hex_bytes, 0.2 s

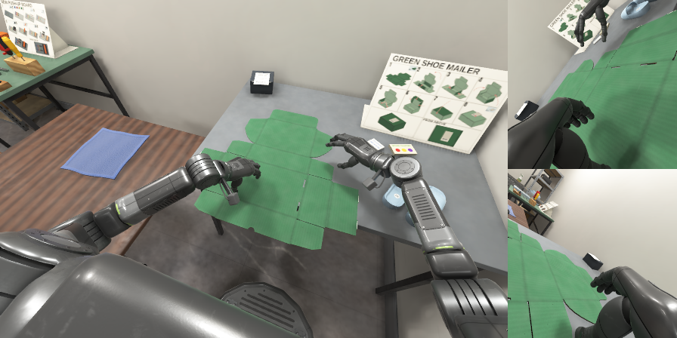R 290 547 482, -29 84 46, -44 -54 72, 69, tips 15 11 126, 21 95 127, 4 93 125, -12 97 122, -28 100 104. L -31 588 396, 5 98 17, -78 15 -61, 76, tips 15 -1 125, 21 -92 125, 4 -93 125, -12 -93 122, -28 -94 107. Base. Head 20 51. Camera 625, -1 79 61, 100 1 0

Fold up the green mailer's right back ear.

8027B98BB7E58097EA1F48008008007F97D580080080080080080080080080080081981B87A8487C3822348800800800800800800800800800800800800800800800800800800800800
